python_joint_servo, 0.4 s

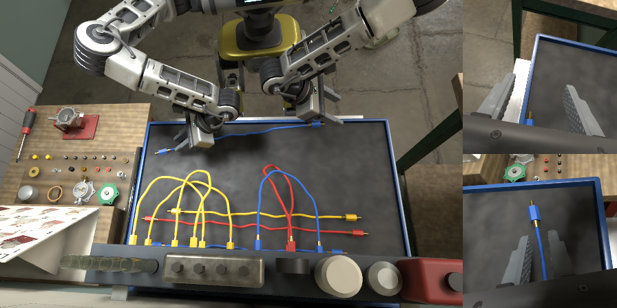R joints 113 25 -127 115 87 -104 -16, 394 -250 29, 10 -73 -67, -99 -13 0, 22. L joints 123 10 -123 111 107 -104 -11, 366 168 85, 7 74 -67, 99 -10 0, 60. Torso joints 428. Base. Camera 735 -30 748, -38 -10 -92, 4 99 -12
right.servo_j([1.980, 0.441, -2.224, 1.998, 1.510, -1.809, -0.279])
right.gripper.move(0.022)
left.servo_j([2.150, 0.170, -2.149, 1.934, 1.863, -1.814, -0.188])
left.gripper.move(0.060)
torso.move(0.428)
base.move(0.000, 0.000, 0.000)

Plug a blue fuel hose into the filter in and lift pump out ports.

right.servo_j([2.140, 0.628, -2.257, 2.103, 1.405, -1.804, -0.521])
right.gripper.move(0.073)
left.servo_j([2.104, 0.022, -2.109, 1.815, 1.926, -1.828, -0.156])
left.gripper.move(0.080)
